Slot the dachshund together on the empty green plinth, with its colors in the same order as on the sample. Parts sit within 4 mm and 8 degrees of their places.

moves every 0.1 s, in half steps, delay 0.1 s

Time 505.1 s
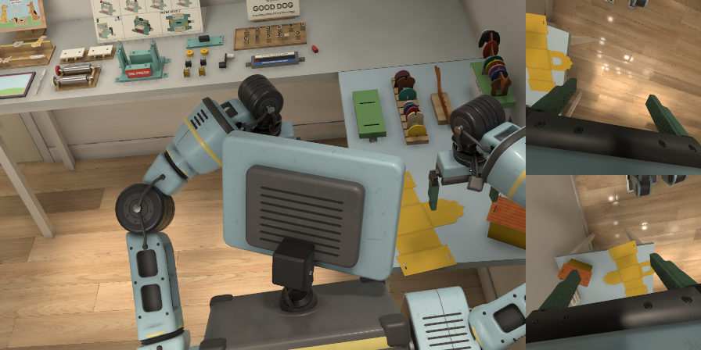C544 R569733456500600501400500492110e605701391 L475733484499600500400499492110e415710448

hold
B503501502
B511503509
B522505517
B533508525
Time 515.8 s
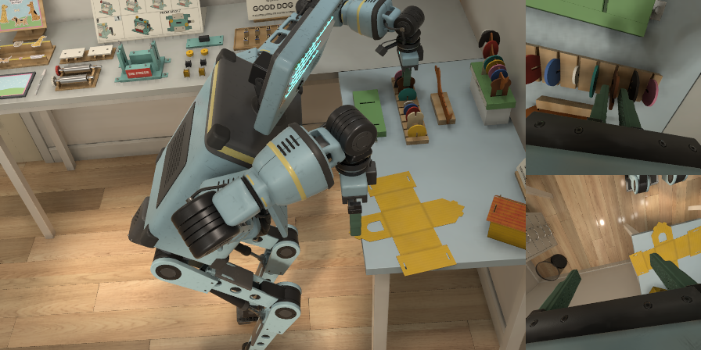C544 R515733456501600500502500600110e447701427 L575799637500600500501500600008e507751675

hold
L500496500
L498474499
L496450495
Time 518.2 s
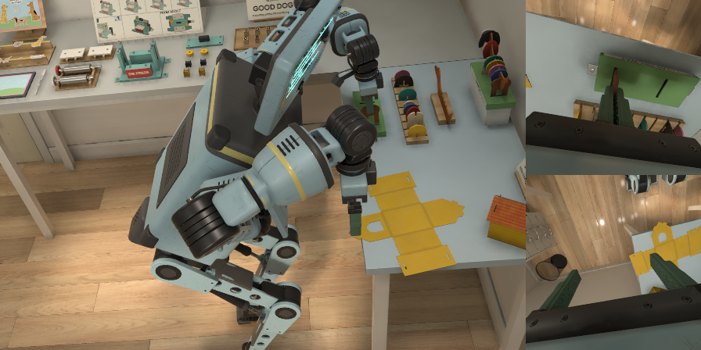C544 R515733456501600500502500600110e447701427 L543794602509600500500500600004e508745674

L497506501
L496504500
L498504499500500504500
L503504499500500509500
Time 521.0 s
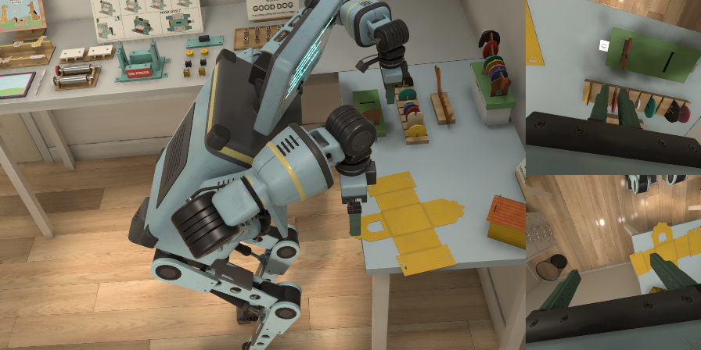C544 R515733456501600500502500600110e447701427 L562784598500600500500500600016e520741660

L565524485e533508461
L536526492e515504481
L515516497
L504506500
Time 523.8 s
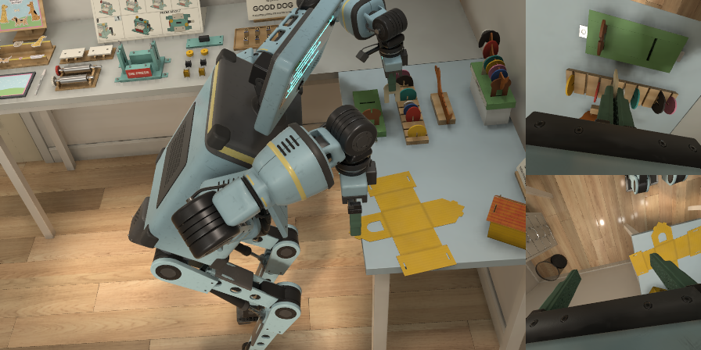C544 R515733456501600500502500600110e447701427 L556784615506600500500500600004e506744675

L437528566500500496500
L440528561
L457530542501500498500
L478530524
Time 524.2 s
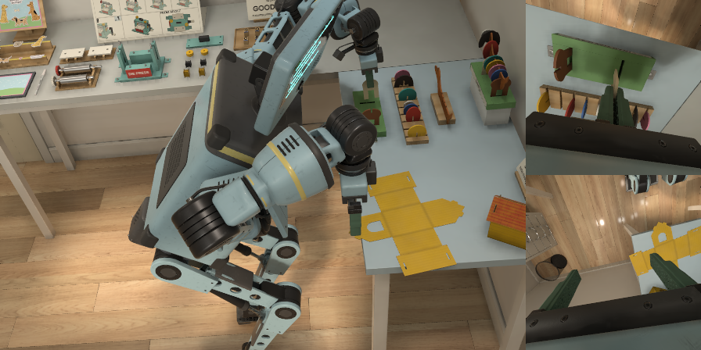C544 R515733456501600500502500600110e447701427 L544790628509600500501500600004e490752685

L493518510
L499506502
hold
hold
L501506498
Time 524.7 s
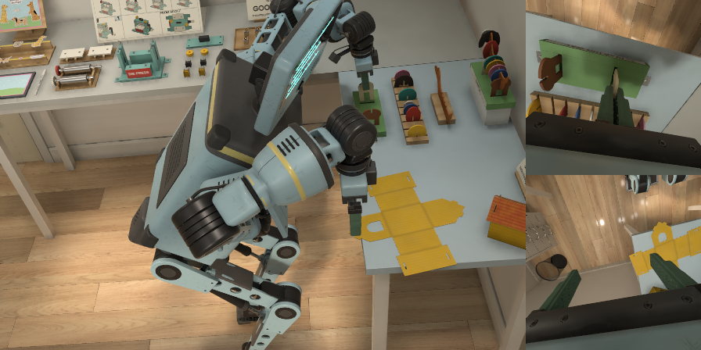C544 R515733456501600500502500600110e447701427 L543793629508600500501500600004e488753686

L501512498
L503512499
L500508500
L497504501
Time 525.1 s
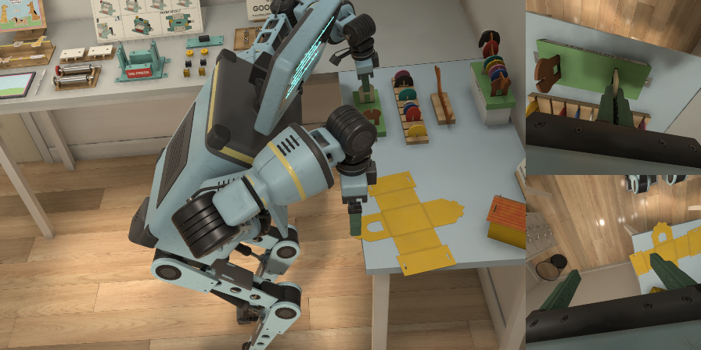C544 R515733456501600500502500600110e447701427 L543795629508600500501500600004e488754686

L496504500
L498504499500500504500
L503504499500500509500e510488494
L504506500501500512500
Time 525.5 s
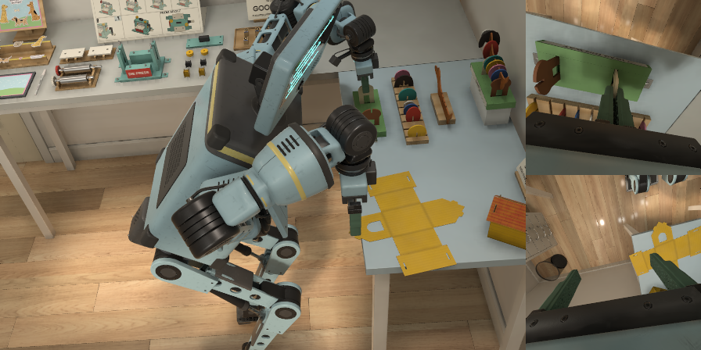C544 R515733456501600500502500600110e447701427 L543795629505600500501500600004e489753686

L504510500501500512500
L503514499
L502516501
L500512500499500502500
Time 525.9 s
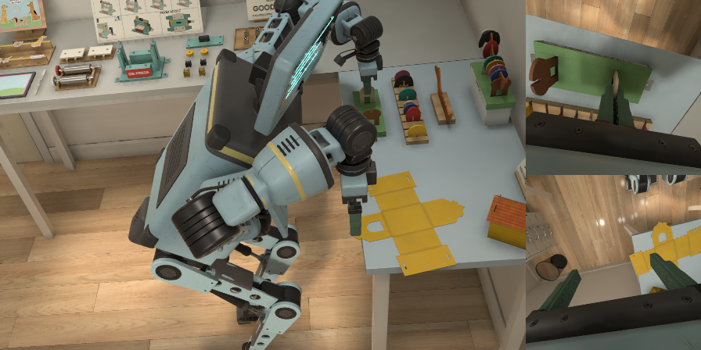C544 R515733456501600500502500600110e447701427 L544797629500600500501500600004e491752685

hold
hold
L500500500
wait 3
L500500500500500500512
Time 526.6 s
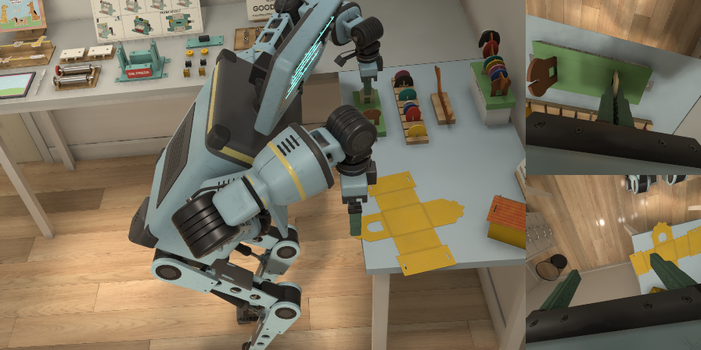C544 R515733456501600500502500600110e447701427 L544798629500600500501500600004e491752685

hold
hold
hold
L500498500
L500480500
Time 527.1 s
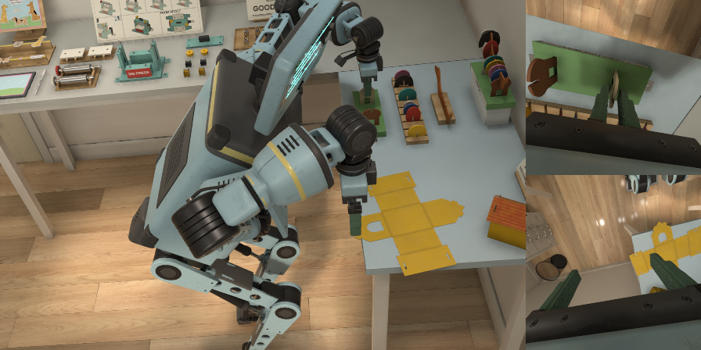C544 R515733456501600500502500600110e447701427 L544798629500600500501500600016e491752685

L500454500500498500500
L509434496500492500500
L521426491500484500500
L538454484500470500500
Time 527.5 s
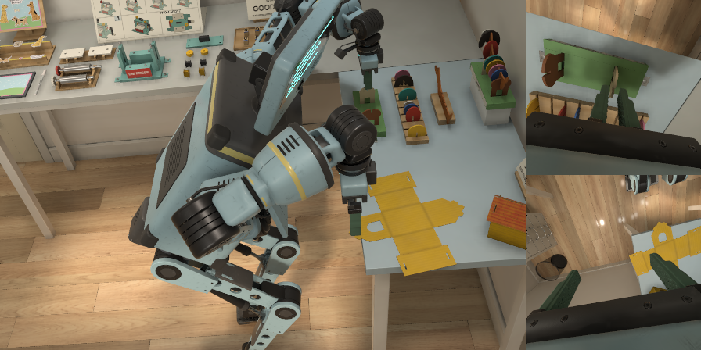C544 R515733456501600500502500600110e447701427 L545787628500600500496500600016e494748683

L555492478500454500500e543474471
L565512476500448500500
L566514474500448500500
L566516474500446500500
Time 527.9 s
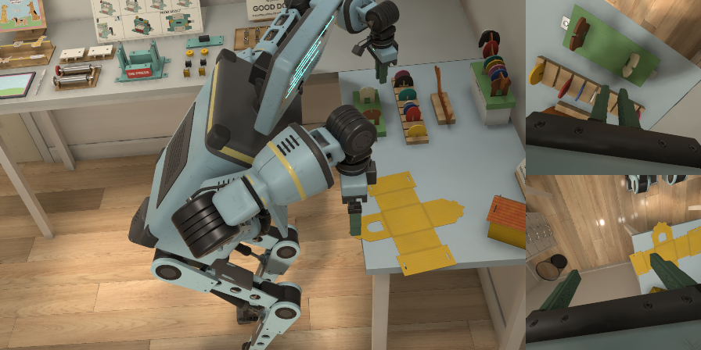C544 R515733456501600500502500600110e447701427 L557784623500600500463500593016e505744676

L566516474498446499500
L563514475498448499500
L563514475501448498500
L566514474501448498500e543492455
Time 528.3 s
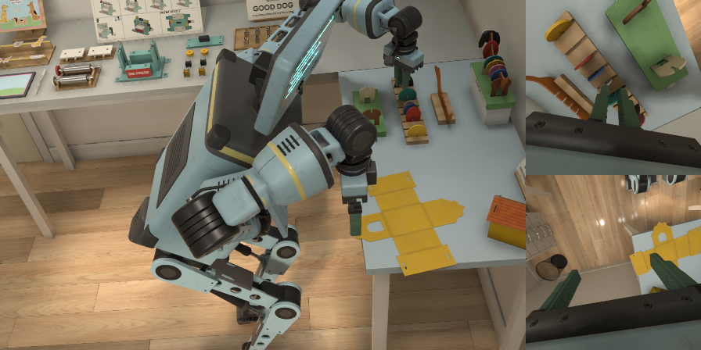C544 R515733456501600500502500600110e447701427 L572788617499600500429500570016e515743667

L566514474500448500500e543492450
L565514476500446500500e541496449
L563514475501446498500
L564514474499448497500
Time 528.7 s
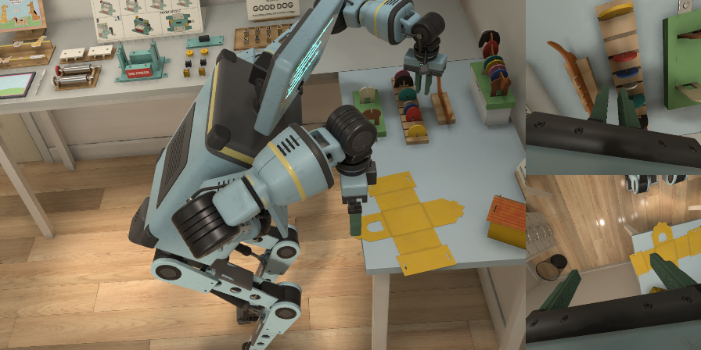C544 R515733456501600500502500600110e447701427 L586791612499600500407499536016e525742655

L563516475498450499500
L549520481500460500500
L532526488501474498500
L516520495501488498500
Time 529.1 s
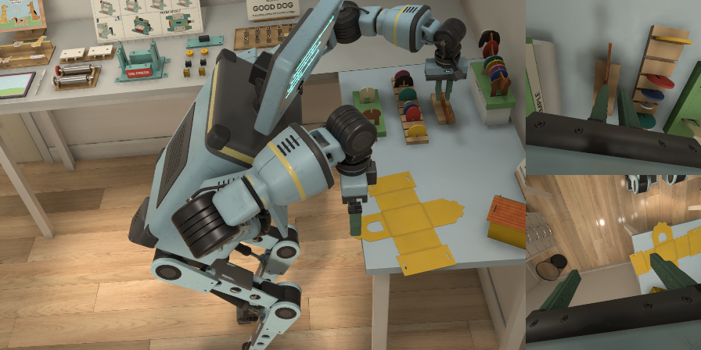C544 R515733456501600500502500600110e447701427 L598795607499600500400499503016e531745645

hold
hold
hold
L502520496
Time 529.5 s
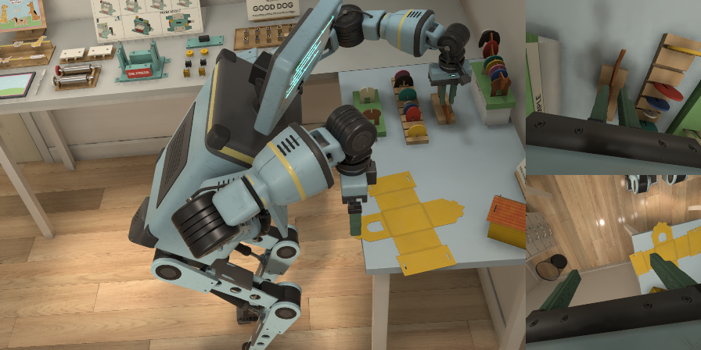C544 R515733456501600500502500600110e447701427 L599797607500600500400500500016e532745644

L503542495
L502548496
L501538498
L500522500
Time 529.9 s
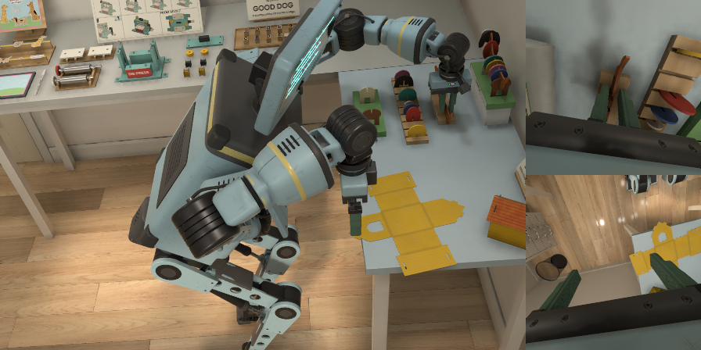C544 R515733456501600500502500600110e447701427 L600806606500600500400500500016e533749644

hold
hold
L500500500500500500484
hold
hold
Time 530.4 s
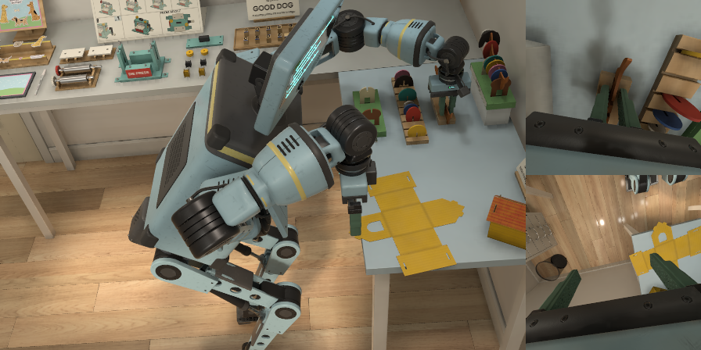C544 R515733456501600500502500600110e447701427 L600806606500600500400500500004e532750644

hold
L500496500
L497474501
L488448501
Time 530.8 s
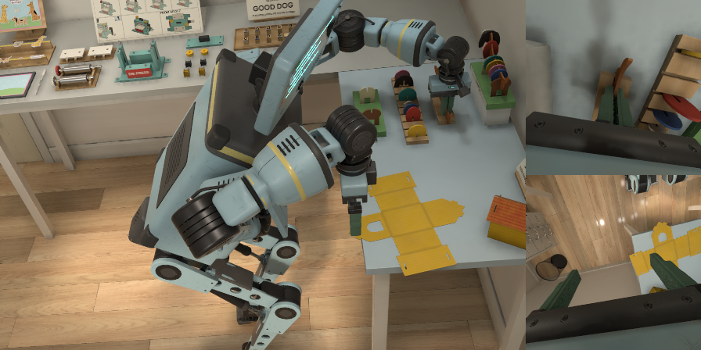C544 R515733456501600500502500600110e447701427 L600806606500600500400500500003e532749644

L466430500e479462523
L444428499e470454534
L421444498
L407466500502500501500
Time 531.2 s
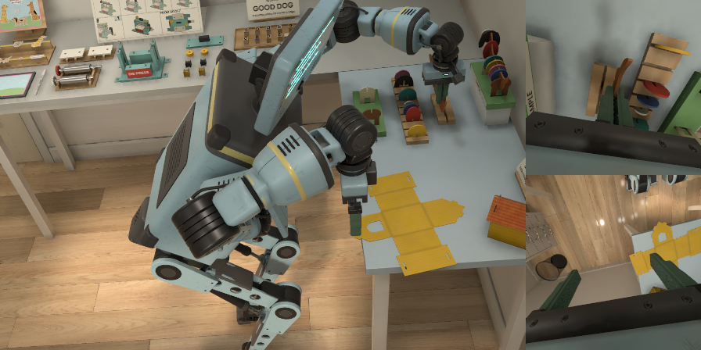C544 R515733456501600500502500600110e447701427 L591791606501600500400501500003e526741652

L400478500
L397484501
L395484500502500501500
L396484498e455488541
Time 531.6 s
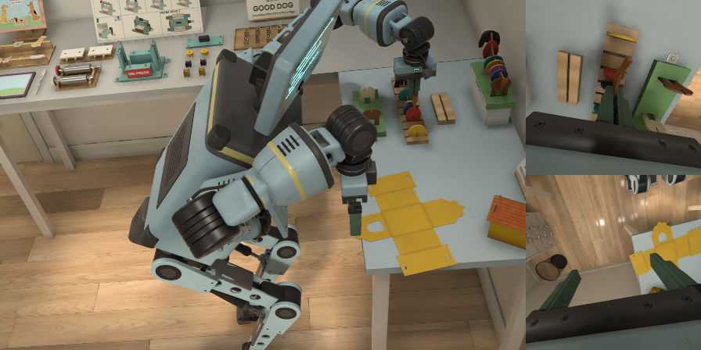C544 R515733456501600500502500600110e447701427 L569786606501600501400501500003e515739664

L398486499e456488535
L404490500501500503500
L429504500
L458514498
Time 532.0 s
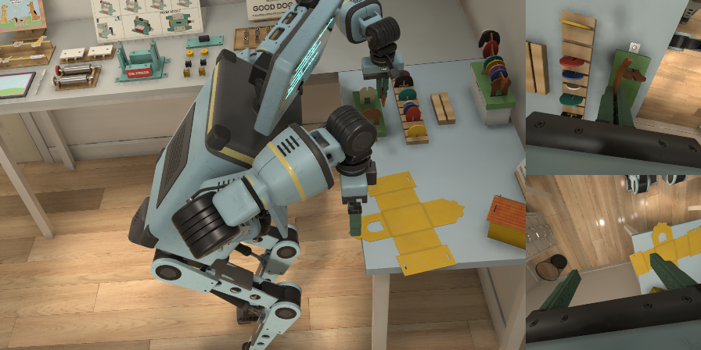C544 R515733456501600500502500600110e447701427 L547784606501600503400501500003e507738672

L480512498
L496504500
hold
hold
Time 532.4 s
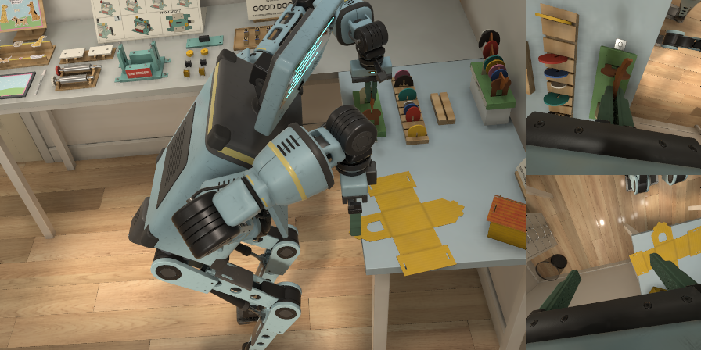C544 R515733456501600500502500600110e447701427 L544786606500600502400500500003e506739672

L500506500
L499512502
L499514502
L500514500
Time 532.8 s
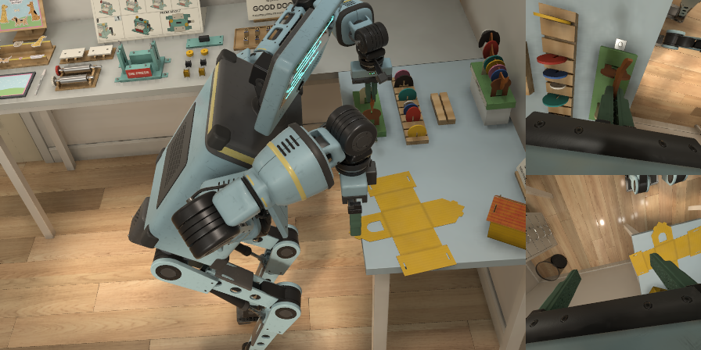C544 R515733456501600500502500600110e447701427 L543787606500600503400500500003e506740673

L500516500
L502516501503500499500
L502516501
L500518500
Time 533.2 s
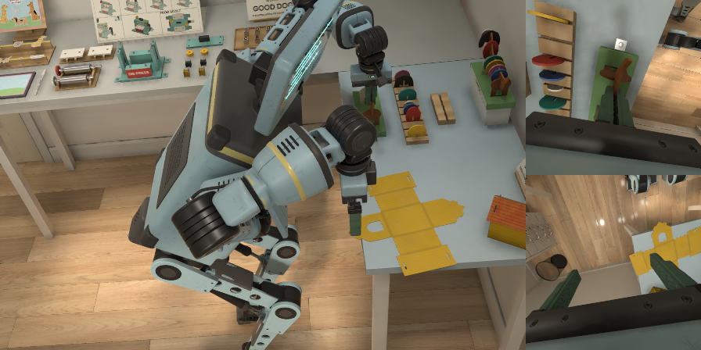C544 R515733456501600500502500600110e447701427 L544790606500600503400500500003e507741673

L500520500
L500522500497500501500
L501522503496500500500
L501522503494500499500e491508509
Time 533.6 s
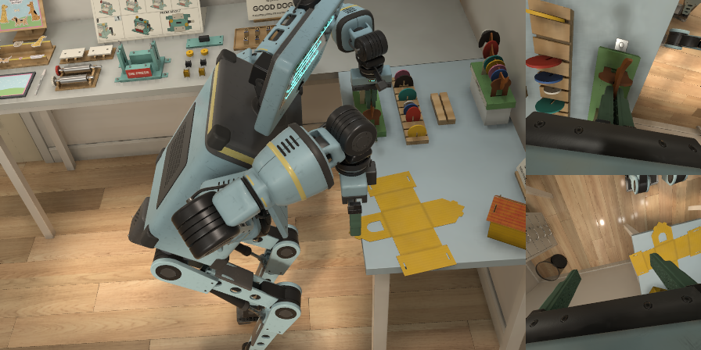C544 R515733456501600500502500600110e447701427 L544794606500600502400500500003e507743674

hold
L500506500
L500506500499500502500
hold
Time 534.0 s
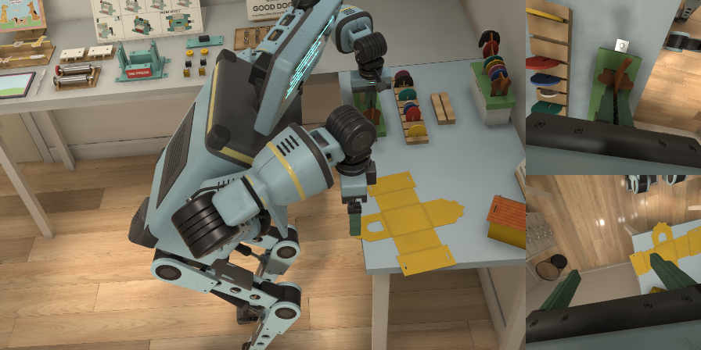C544 R515733456501600500502500600110e447701427 L544795607501600500400501500003e506743674

L500500500500500500500
hold
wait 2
L500500500500500500513
hold
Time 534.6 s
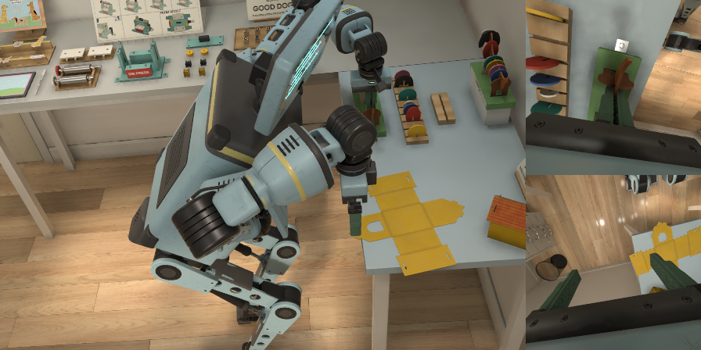C544 R515733456501600500502500600110e447701427 L544795607500600500400500500003e506743674

hold
hold
hold
L500480500
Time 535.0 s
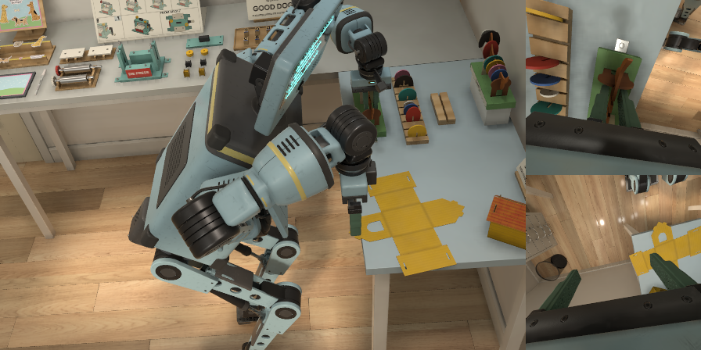C544 R515733456501600500502500600110e447701427 L544795607500600500400500500016e506743674

L500456500499502502500
L509434500499512502500
L519422503500524500500
L527438505500536500500e508478486
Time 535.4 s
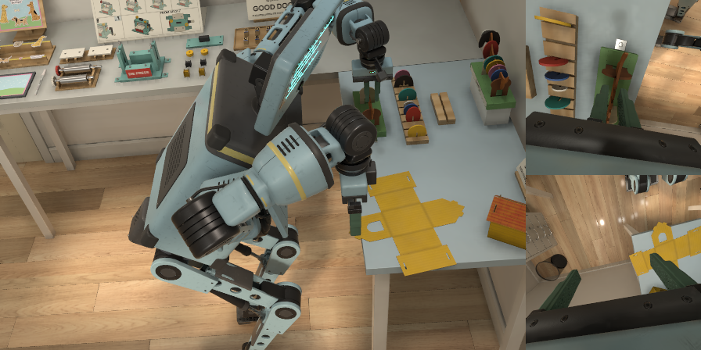C544 R515733456501600500502500600110e447701427 L546782607500600500400500509016e506739673

L536466506500546500500e512488486
L540492506501550498500e517500486
L540506506501552498500e515504490
L539512508500552500500
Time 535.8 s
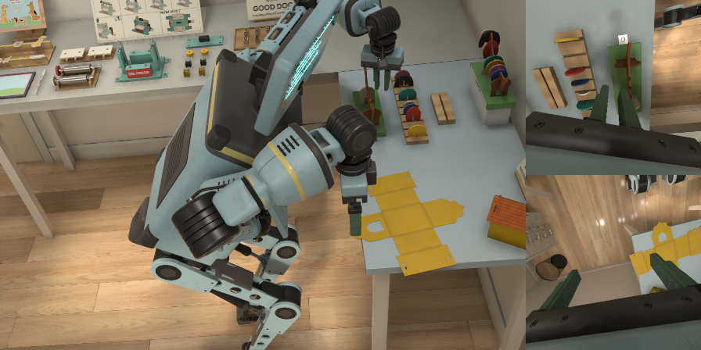C544 R515733456501600500502500600110e447701427 L554778608500600500411500545016e509738670

L539516508500552500500
L539522508501552498500
L540522506501552498500
L540522506500552500500
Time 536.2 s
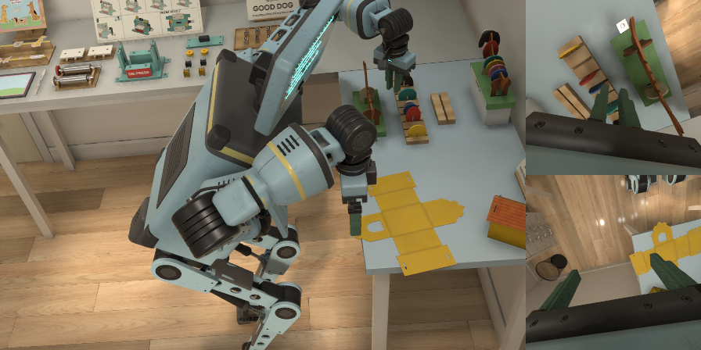C544 R515733456501600500502500600110e447701427 L563783610500600500435500576016e513741668

L539522508500552500500
L539522508501552498500
L540522506501550498500e518506484
L540524506501550498500
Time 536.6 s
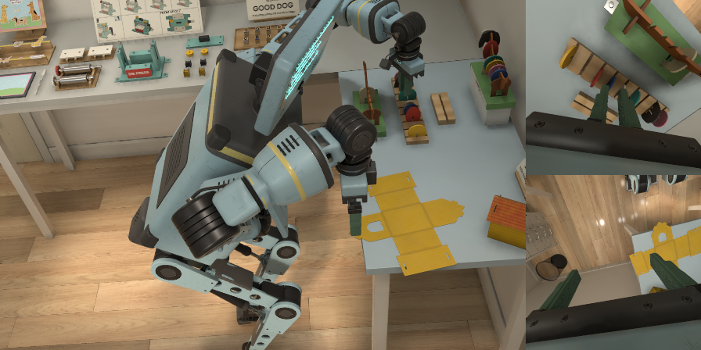C544 R515733456501600500502500600110e447701427 L571788611500600500469500595016e517744665

L537522507501550498500
L528526506500540500500
L520530504500526500500
L511522501500514500500
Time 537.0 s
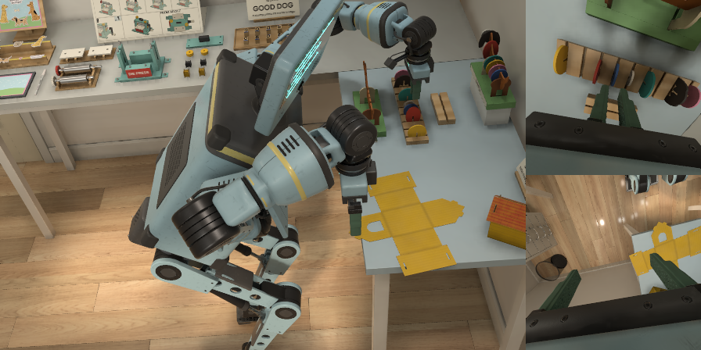C544 R515733456501600500502500600110e447701427 L578793612500600500498500600016e520747663

L503508499
hold
hold
L500522500
L500544500
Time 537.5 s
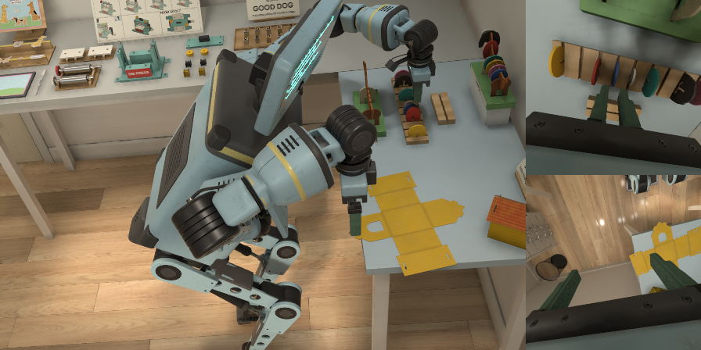C544 R515733456501600500502500600110e447701427 L578795612500600500500500600016e520749663

L500548500
L500540500501500498500
L500522500
L500508500
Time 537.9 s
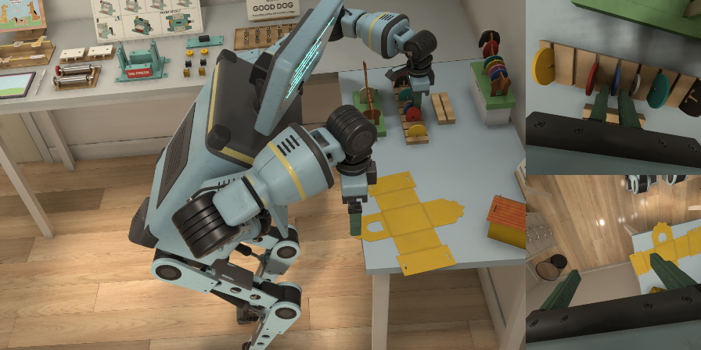C544 R515733456501600500502500600110e447701427 L578805612500600500500500600016e520752664

hold
L500500500500500500484
hold
hold
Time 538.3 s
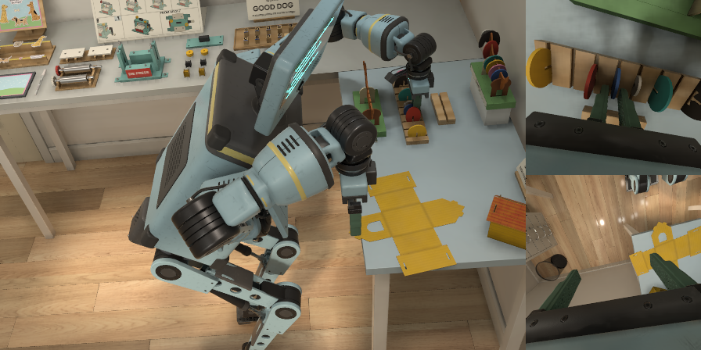C544 R515733456501600500502500600110e447701427 L578805612501600500500500600005e520752664

hold
L500494500
Re498500499 L494474499e497482501
L483452498
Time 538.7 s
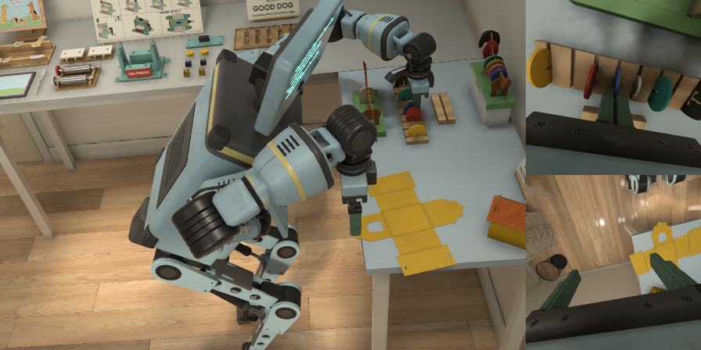C544 R515733456501600500502500600110e447701427 L578804612501600500500500600003e520751664

L458440493
L432436491
L419438490
L417440489
